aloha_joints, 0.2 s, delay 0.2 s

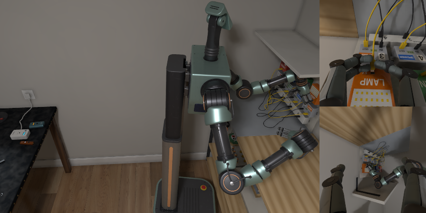R joints 11 41 122 86 -80 -127, 476 -178 286, 30 76 -58, -93 36 0, 126, tips 0 -75 146, 12 74 147, -12 74 147. L joints 40 -2 81 -6 -94 -81, 694 245 200, 46 8 -89, -17 99 0, 4, tips 0 12 129, 12 -8 131, -12 -11 131. Torso joints 799. Base. Camera -70 -1085 1096, -9 79 -60, 99 11 0
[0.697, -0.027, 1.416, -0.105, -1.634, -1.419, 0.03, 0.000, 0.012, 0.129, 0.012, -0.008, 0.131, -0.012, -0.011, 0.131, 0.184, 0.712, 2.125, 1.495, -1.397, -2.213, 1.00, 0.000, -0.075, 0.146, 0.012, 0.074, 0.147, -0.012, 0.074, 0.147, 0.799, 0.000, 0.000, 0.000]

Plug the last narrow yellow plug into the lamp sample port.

[0.703, -0.023, 1.405, -0.099, -1.629, -1.426, 0.00, 0.000, -0.008, 0.114, 0.012, 0.008, 0.119, -0.012, 0.008, 0.119, 0.185, 0.711, 2.125, 1.495, -1.398, -2.214, 1.00, 0.000, -0.075, 0.146, 0.012, 0.074, 0.147, -0.012, 0.074, 0.147, 0.799, 0.000, 0.000, 0.000]
